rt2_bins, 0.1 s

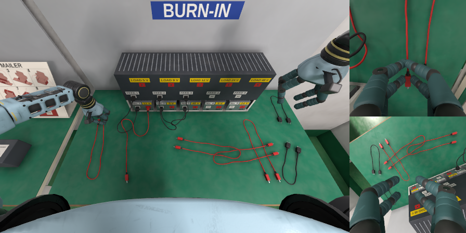R 389 -350 346, 1 0 -100, 42 91 0, 29, tips 18 -23 131, 19 23 131, -19 23 131, -19 -23 131. L 494 381 53, 0 0 -100, -12 99 0, 0, tips 19 0 129, 19 -7 132, -19 -10 130, -19 11 130. Base. Head 0 57. Camera 123 0 651, 55 0 -84, 0 -100 0

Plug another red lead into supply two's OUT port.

0 128 128 128 128 128 128 188 128 128 128 128 128 128 128 128 128 128 128 128 128 128 128 128 128 128 255 128 128 128 128 128 128 128 128 128 128 128 128 128 128 128 128 128
